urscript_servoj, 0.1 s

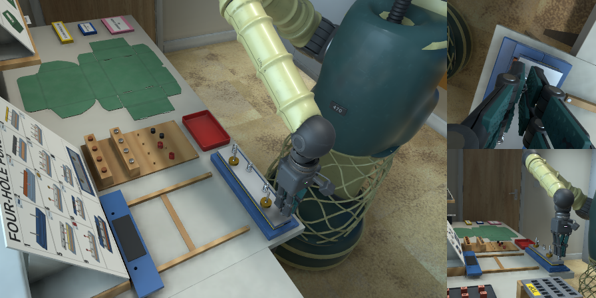R joints 126 13 60 109 -59 -62 -2, 615 110 81, 0 0 -100, 99 -17 0, 6. Torso joints 441. Base. Camera 1132 301 756, -55 -45 -70, -70 71 11
servoj([2.2031, 0.2281, 1.0395, 1.8966, -1.0373, -1.0885, -0.0335])
rq_move(241)
set_torso([0.441])
set_base([0.000, 0.000, 0.0000])

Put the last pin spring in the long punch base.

servoj([2.2021, 0.2280, 1.0385, 1.8969, -1.0383, -1.0873, -0.0334])
rq_move(199)
